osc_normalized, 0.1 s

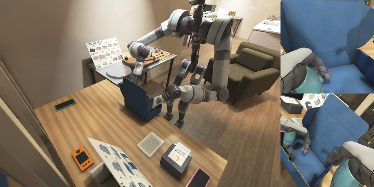R 654 -112 153, 2 -3 -100, 93 37 0, 119, tips 22 -12 152, 30 129 154, 6 130 155. L 713 44 29, 5 -54 -84, -100 -2 -5, 40, tips 21 -28 153, 29 -88 155, 6 -89 154. Base. Camera 1297 519 751, -58 -54 -62, -70 71 4

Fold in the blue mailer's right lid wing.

[0.018, -0.031, 0.073, 0.016, 0.019, 0.192, -0.70, -0.002, 0.023, 0.000, 0.000, -0.020, 0.000, 0.000, -0.021, 0.000, 0.000, 0.000, 0.000, 0.000, 0.000, 0.000, 0.31, 0.000, 0.000, 0.000, 0.000, 0.000, 0.000, 0.000, 0.000, 0.000, 0.000, 0.000, 0.000]
